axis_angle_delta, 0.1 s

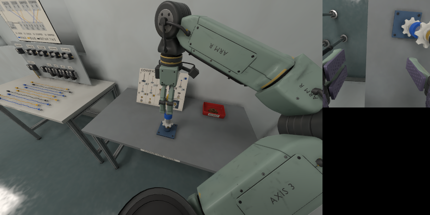R 570 -59 350, 0 0 -100, 95 -30 0, 90. Base. Camera 241 -6 604, 76 -5 -65, -7 -100 0

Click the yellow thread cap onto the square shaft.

done
